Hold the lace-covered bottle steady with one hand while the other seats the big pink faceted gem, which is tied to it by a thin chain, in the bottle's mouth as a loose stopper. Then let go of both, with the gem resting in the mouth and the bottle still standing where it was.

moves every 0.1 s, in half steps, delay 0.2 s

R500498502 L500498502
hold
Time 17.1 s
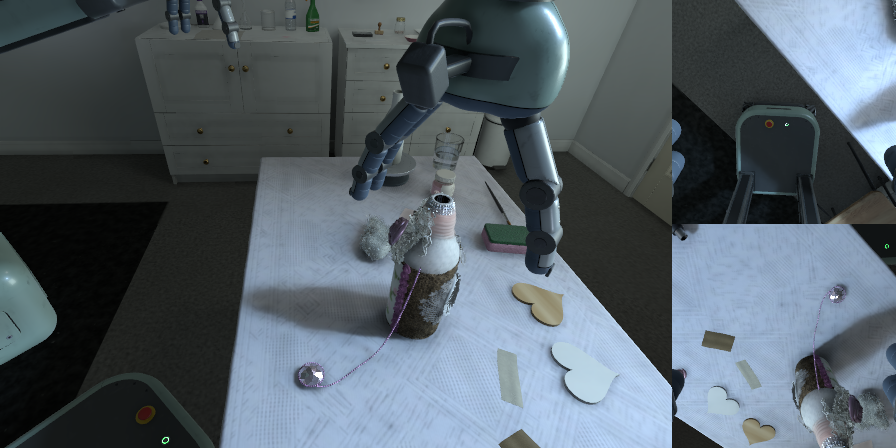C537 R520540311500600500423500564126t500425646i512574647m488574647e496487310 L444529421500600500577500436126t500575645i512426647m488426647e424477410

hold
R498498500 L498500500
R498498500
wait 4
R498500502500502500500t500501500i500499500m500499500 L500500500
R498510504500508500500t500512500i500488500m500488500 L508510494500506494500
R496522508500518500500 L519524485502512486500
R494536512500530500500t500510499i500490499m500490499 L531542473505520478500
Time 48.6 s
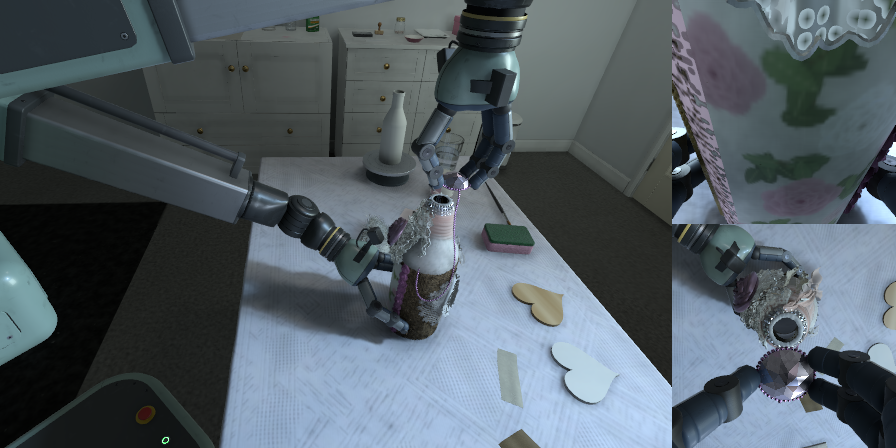C537 R536554352502600501596498528030t500476645i512523646m488523646e511497344 L534620358581540457453500412088t500554646i512450646m488449647e462584380

R498502506
R496506514
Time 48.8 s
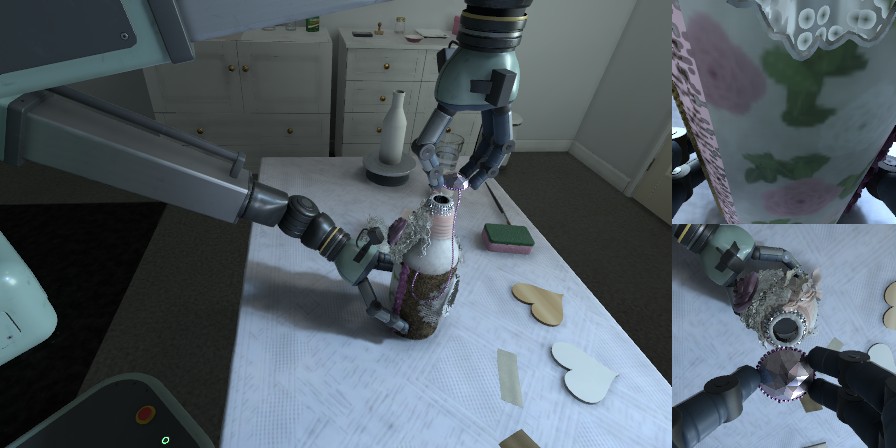C537 R536554352502600501596498528030t500476645i512523646m488523646e511497344 L534620358581540457453500412088t500554646i512450646m488449647e462584380

R495514520
R495520524
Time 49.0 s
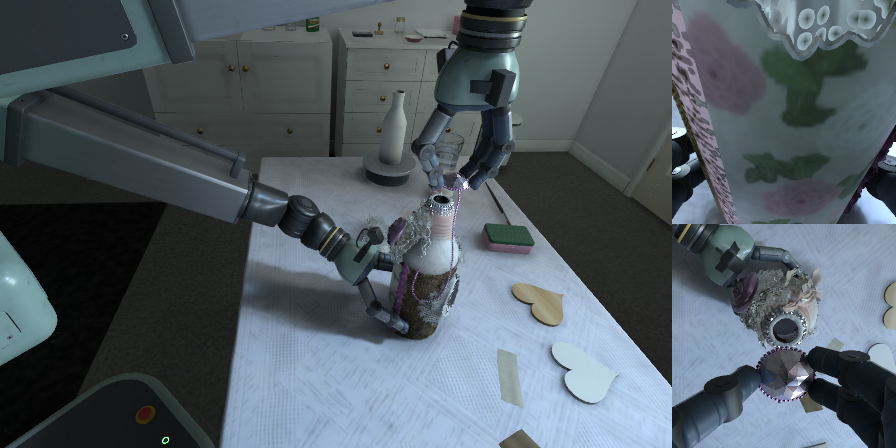C537 R536555352502600501596498528030t500476645i512523646m488523646e511498344 L534620358581540457453500412088t500554646i512450646m488449647e462584380

R497524522
R497526518
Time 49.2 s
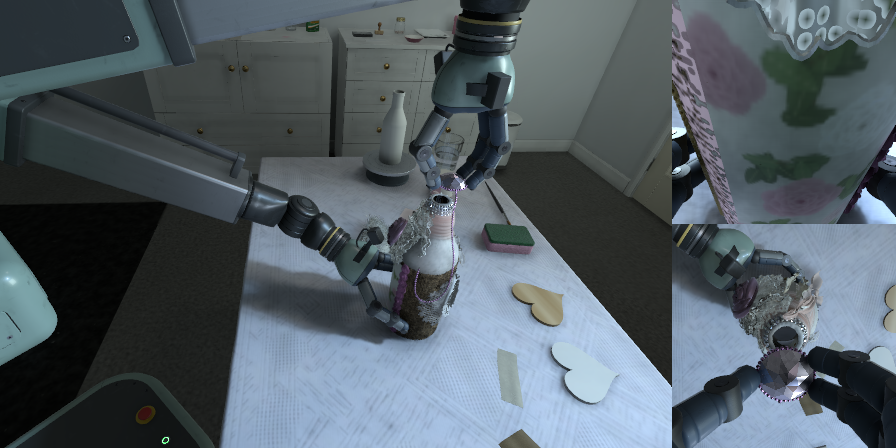C537 R536556354502600501596498528030t500476645i512523646m488523646e511499346 L534620358581540457453500412088t500554646i512450646m488449647e462584380

R498522512
R498518506
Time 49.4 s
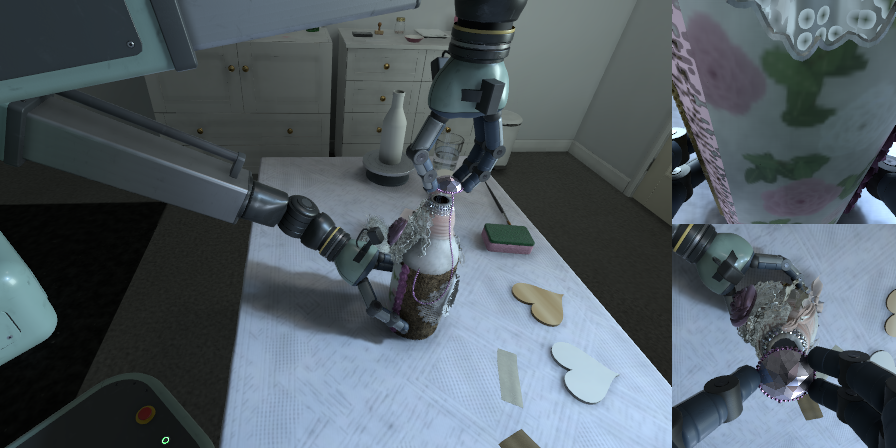C537 R536559356502600500596498528030t500476645i512523646m488523646e511501347 L534620358581540457453500412088t500554646i512450646m488449647e462584380

R498514502
R498510500
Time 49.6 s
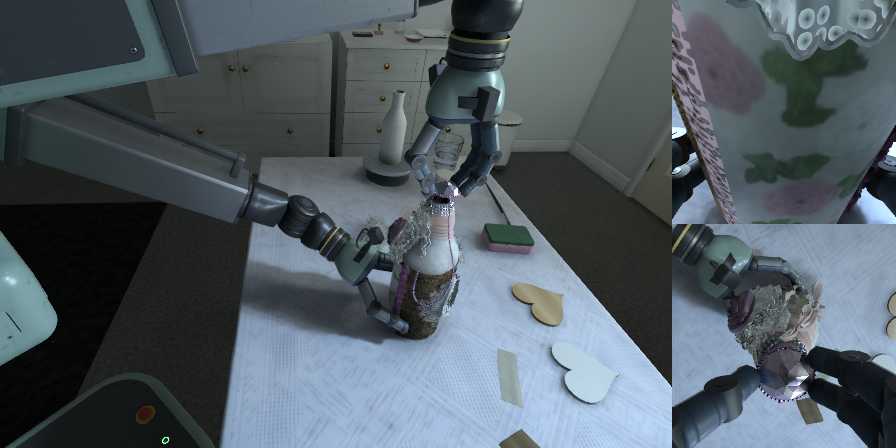C537 R536561356502600500596498528030t500476645i512523646m488523646e511502348 L534620358581540457453500412088t500554646i512450646m488449647e462584380

R498506500
R498504500
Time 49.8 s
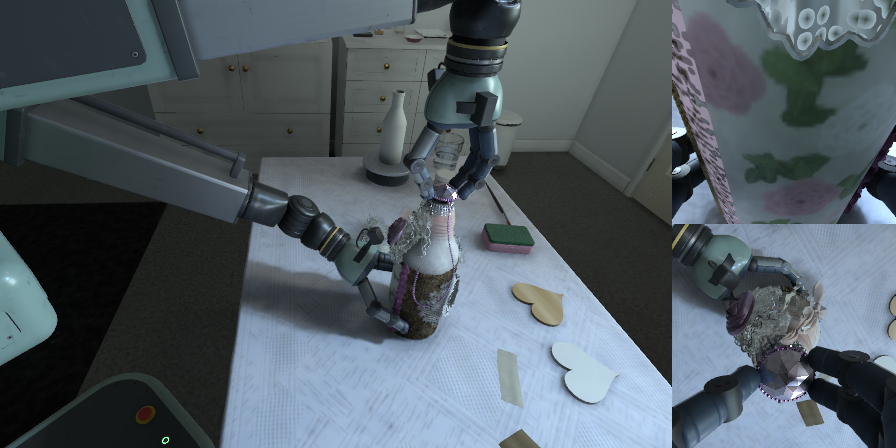C537 R535562356502600501596498528030t500476645i512523646m488523646e511503347 L534620358581540457453500412088t500554646i512450646m488449647e462584380

hold
hold
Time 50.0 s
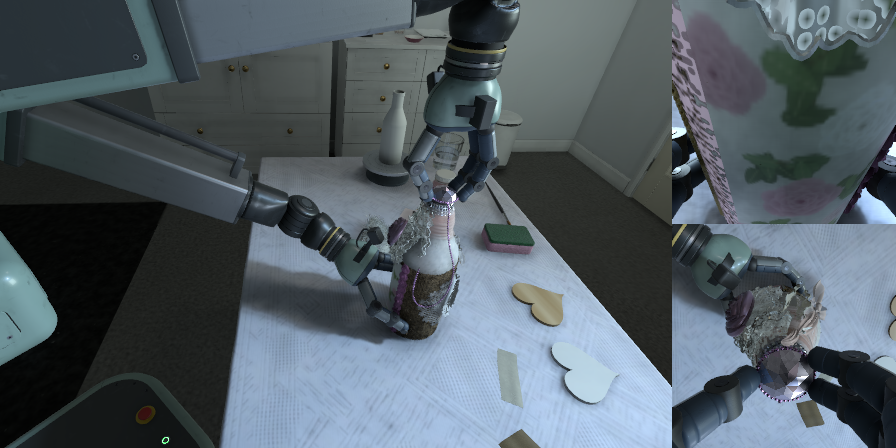C537 R535562356502600501596498528030t500476645i512523646m488523646e510504347 L534620358581540457453500412088t500554646i512450646m488449647e462584380

hold
hold
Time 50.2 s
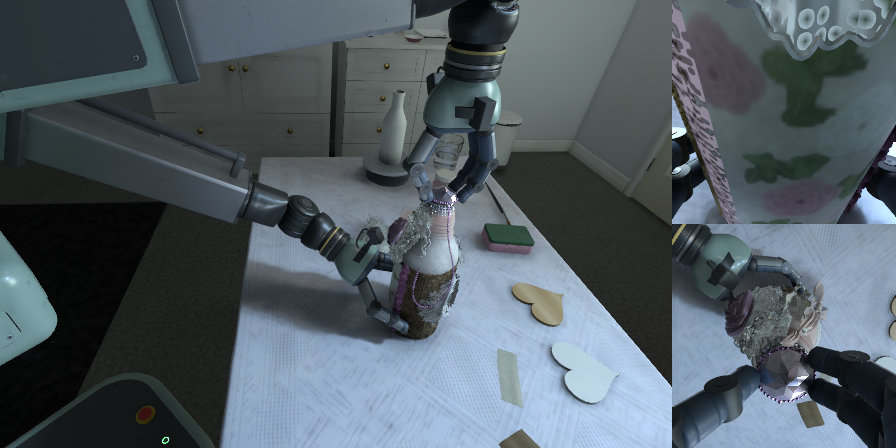C537 R535562356502600501596498528030t500476645i512523646m488523646e510504347 L534620358581540457453500412088t500554646i512450646m488449647e462584381

R500498502t500501500i500499500m500499500
Rt500500501i500500501m500499500
Rt500498500i500502500m500502500
Rt500496500i500504500m500505500
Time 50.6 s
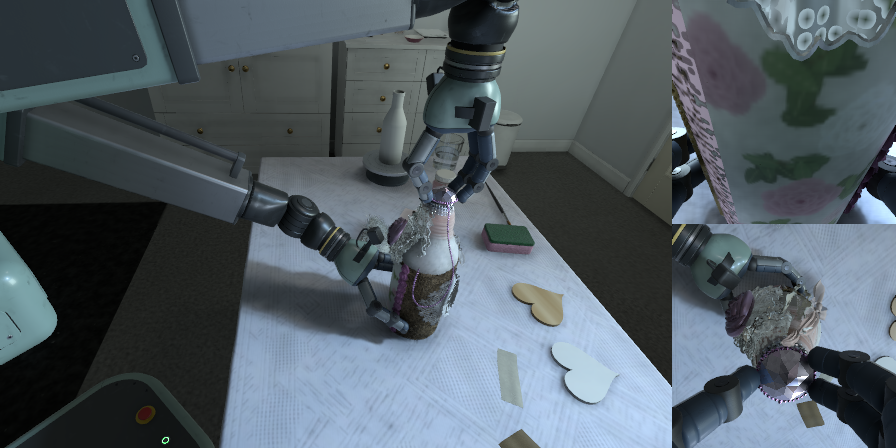C537 R535562356502600501596498528031t500476645i512523646m488523647e510504347 L534620358581540457453500412088t500554646i512450646m488449647e462584381

Rt500493500i500507500m500508500
Rt500494500
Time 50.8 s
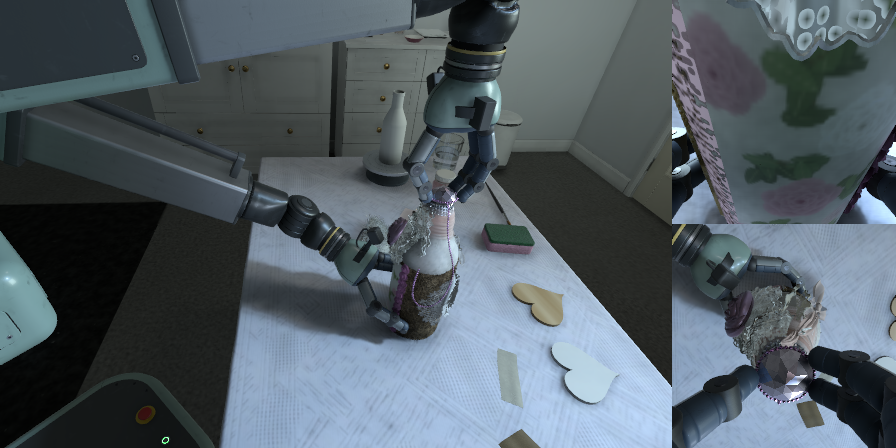C537 R536562356502600501596498528033t500474646i512524647m488524647e511504347 L534620358581540457453500412088t500554646i512450646m488449646e462584380

Ri500504500
hold
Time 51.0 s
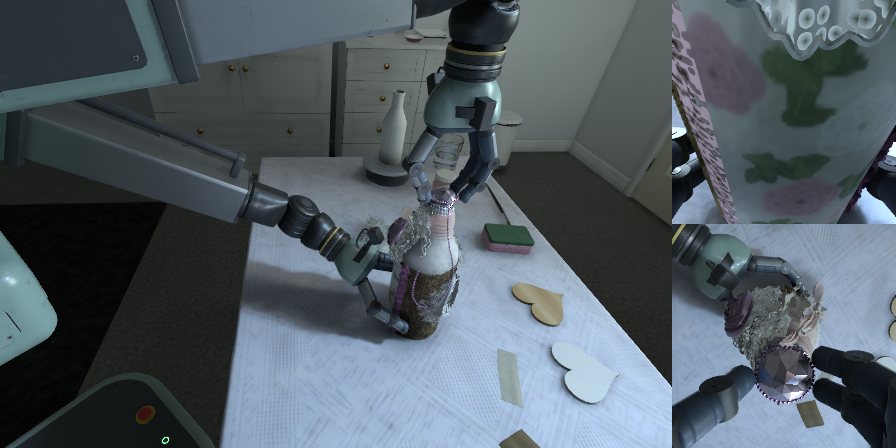C537 R536563356502600501596498528041t500470646i512528647m488529647e511504347 L534620358581540457453500412088t500554646i512450646m488449647e462584380

hold
Ri500501500
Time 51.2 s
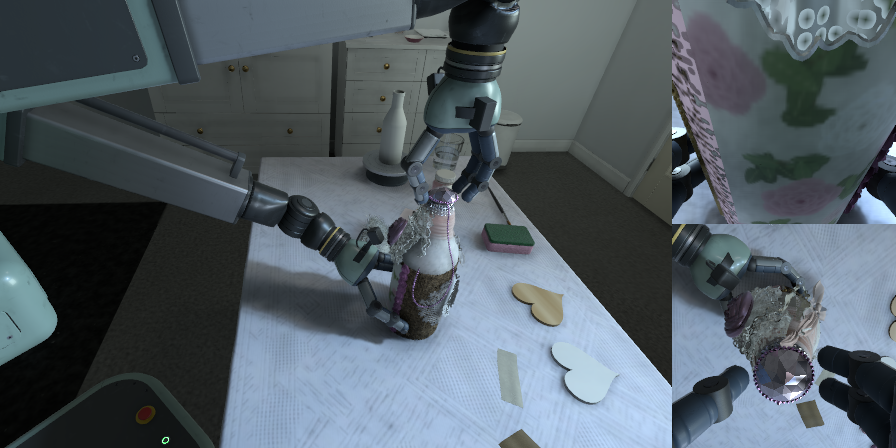C537 R536563356502600501596498528046t500468646i512530647m488531647e511504347 L534620358581540457453500412088t500554646i512450646m488449647e462584380

hold
hold
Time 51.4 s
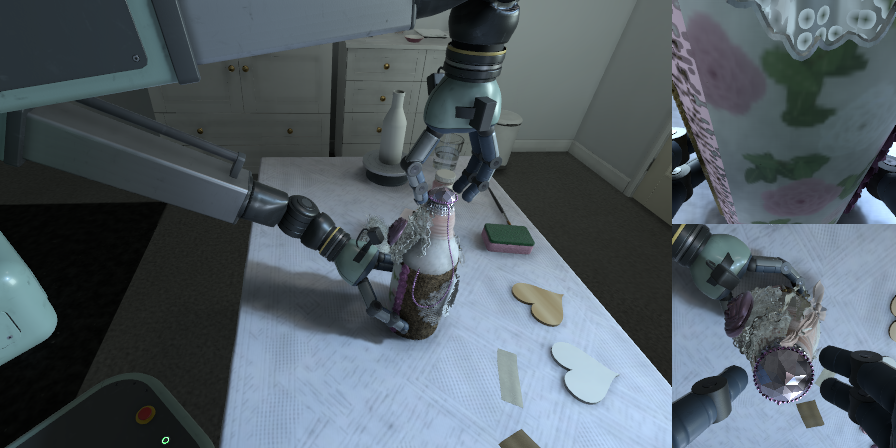C537 R536562356502600501596498528047t500468646i512531647m488531647e511504347 L534620358581540457453500412088t500554646i512450646m488449647e462584380

R498488500 Lt500496500i500505500m500505500
R496474500 Lt500501500i500500501m500500501
R492450498 Lt500502500i500498500m500498500
R484432495 Lt500504500i500496500m500496500
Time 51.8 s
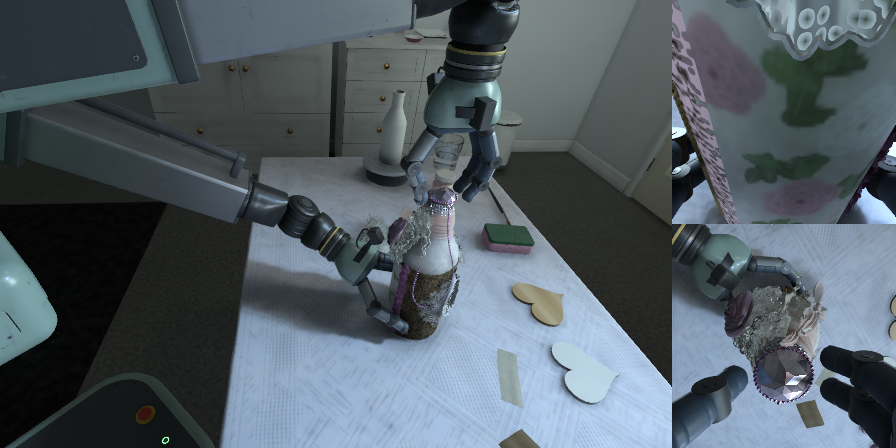C537 R536562356502600501596498528047t500468646i512531647m488531647e510503347 L534620358581540457453500412089t500555645i512449646m488449646e462584381

R464432489 Lt500509500i500488500m500490500
R443442480 Lt500514500i500486500m500487500
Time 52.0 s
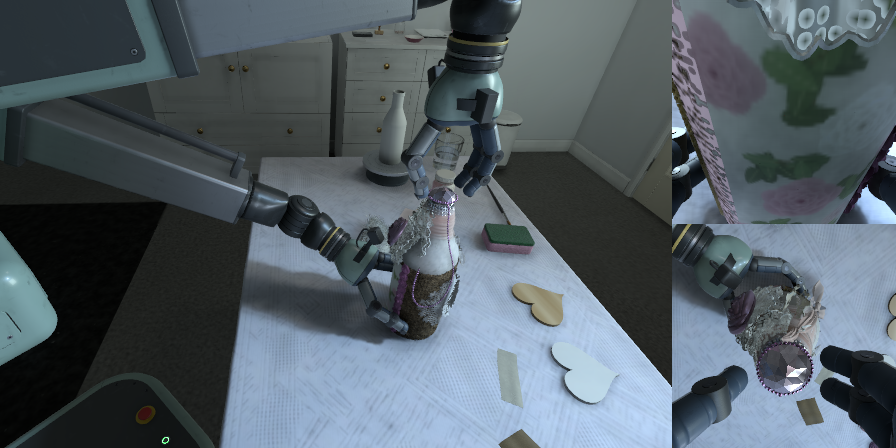C537 R535558356502600501596497528047t500468646i512531647m488531647e510499347 L534620358581540457453500412092t500556645i512448646m488447647e462584381

R425458474 Lt500508500
R417468471 Li500496500
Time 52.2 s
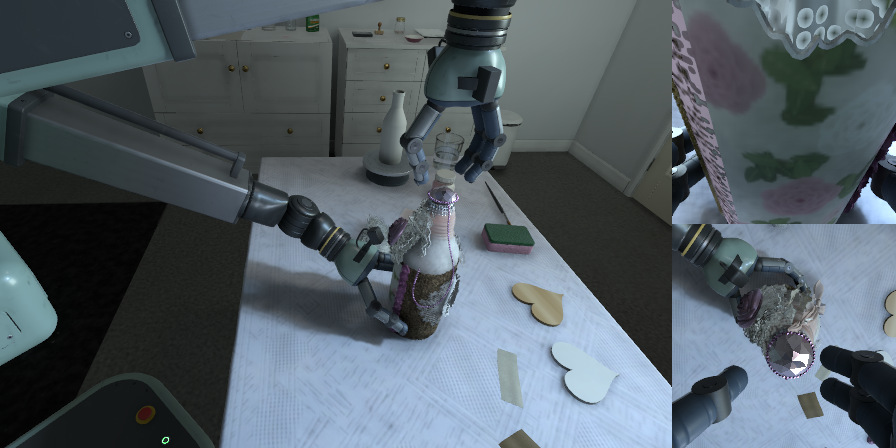C537 R532552355503600501596497528047t500468646i512531647m488531647e506495346 L534620358581540457453500412104t500562646i512441647m488441647e462584381

R419474471 L490496506
R427478476 L478492511
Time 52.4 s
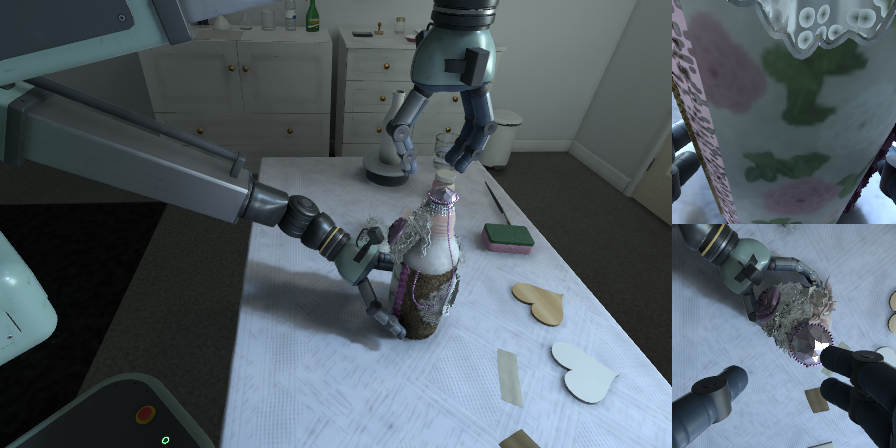C537 R528550353503600501596497528047t500468646i512531647m488531647e503494345 L534620358581540457453500412116t500568646i512435647m488435647e462584381

R439482480 L453486524
R452486484 L431476536
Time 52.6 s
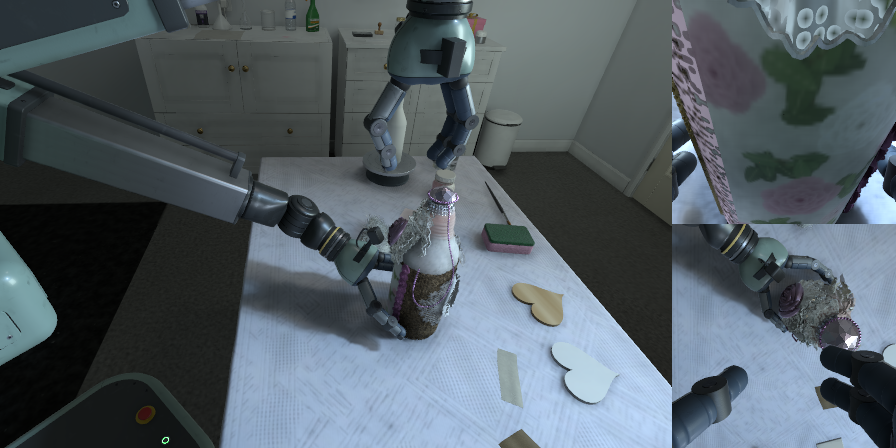C537 R521547351503600501596497528047t500468646i512531647m488531647e496492342 L534620358581540457453500412116t500567646i512434647m488434647e462584381

R470490491 L416468545
L412460547
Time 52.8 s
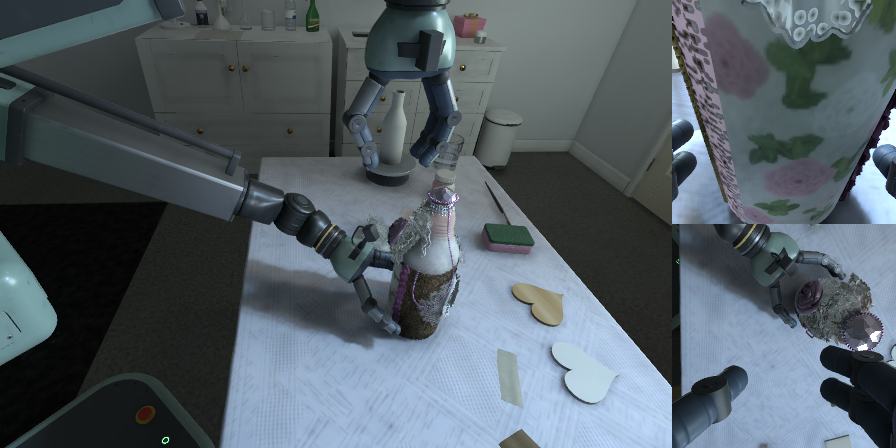C537 R515546349503600501596497528047t500468646i512531647m488531647e489491340 L530618360581540457453500412117t500568645i512434647m488434647e456582383

L412454545
L414452545
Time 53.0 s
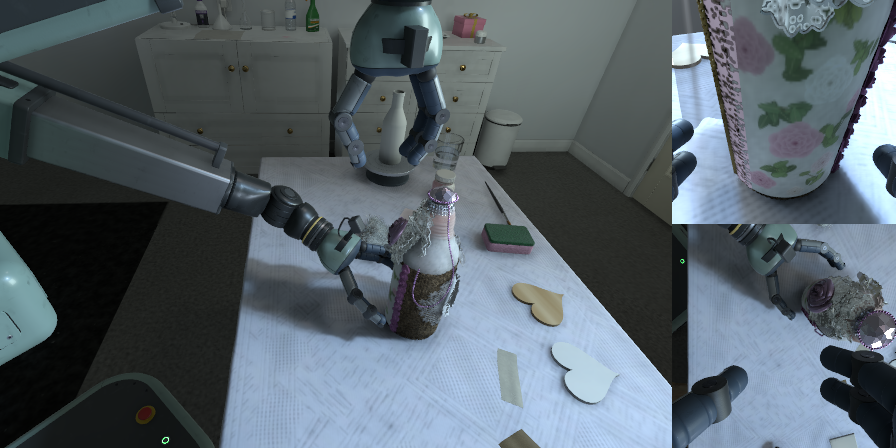C537 R512545348503600501596497528047t500468646i512531647m488531647e488491339 L523616364581539457453500412117t500568645i512434647m488434647e449579386

L427458540
L443466530
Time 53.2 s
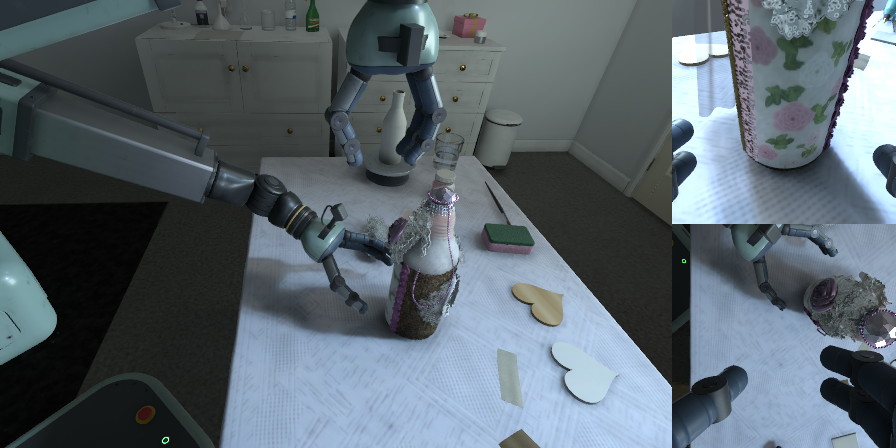C537 R512545348503600501596497528047t500468646i512531647m488531647e488491339 L517613367581540457453500411117t500568645i512434647m488434647e446578387

L465480519
hold
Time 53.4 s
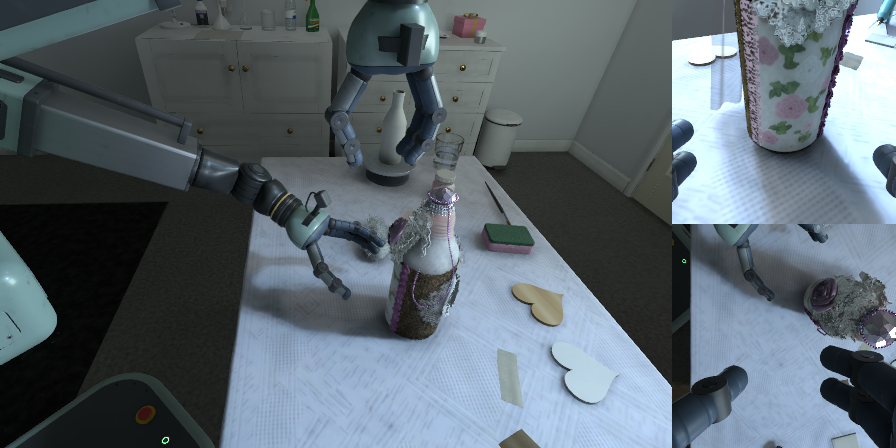C537 R512545348502600501596497528047t500468646i512531647m488531647e488490339 L511609370581539457453500411117t500568645i512434647m488434647e439574390

L494496504
hold
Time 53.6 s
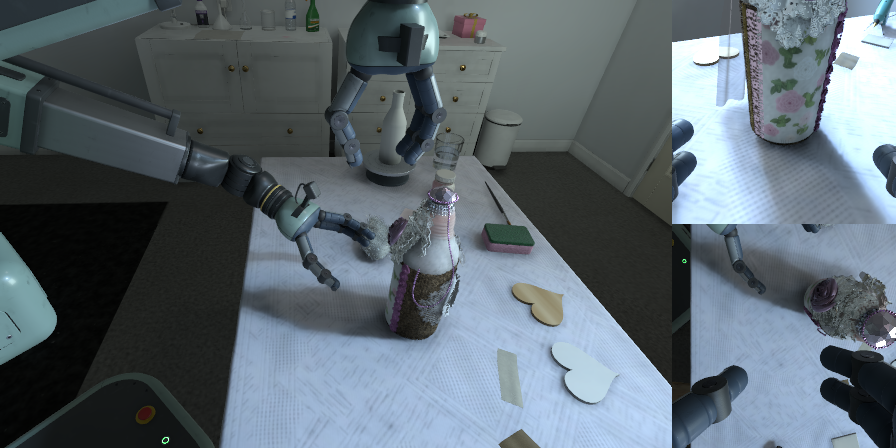C537 R512545348502600501596498528047t500468646i512531647m488531647e488491339 L507607372581540457453500412117t500568645i512434647m488434647e435572392

hold
hold
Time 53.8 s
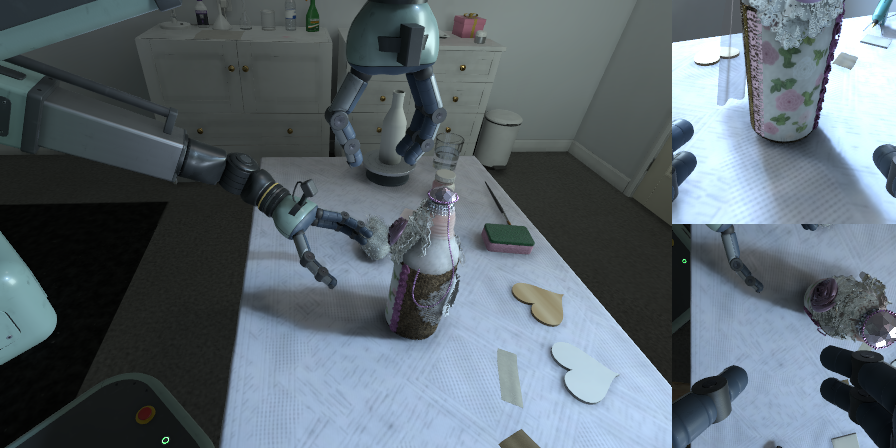C537 R512545348502600501596498528047t500468646i512531647m488531647e488491339 L506607372581540457453500412117t500568645i512434647m488434647e435572392

hold
hold
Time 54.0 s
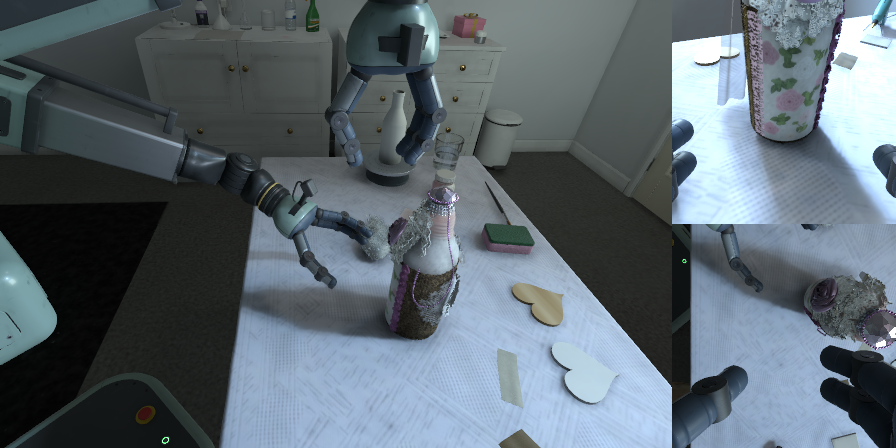C537 R512545348502600501596498528047t500468646i512531647m488531647e488491339 L506607372581540457453500412117t500568645i512434647m488434647e435572392

hold
hold
